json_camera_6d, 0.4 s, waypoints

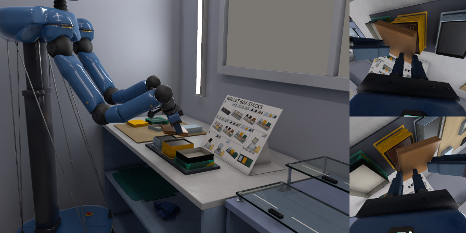R 14 54 1489, 27 66 71, -30 -64 71, 28. L -4 31 1570, 45 88 -16, -5 21 98, 23. Base. Camera 513, 1 -98 -21
{"right": {"position": [0.014, 0.054, 1.489], "rotation": [-0.916, 0.399, -0.025, -0.298, -0.640, 0.709], "gripper": 0.028}, "left": {"position": [-0.004, 0.031, 1.570], "rotation": [-0.891, 0.433, -0.138, -0.051, 0.206, 0.977], "gripper": 0.023}, "base": [0.000, 0.000, 0.000]}

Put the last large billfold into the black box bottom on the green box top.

{"right": {"position": [0.006, 0.069, 1.401], "rotation": [-0.924, 0.379, -0.040, -0.301, -0.660, 0.688], "gripper": 0.026}, "left": {"position": [-0.013, 0.046, 1.471], "rotation": [-0.898, 0.413, -0.150, -0.064, 0.215, 0.974], "gripper": 0.021}, "base": [0.000, 0.000, 0.000]}
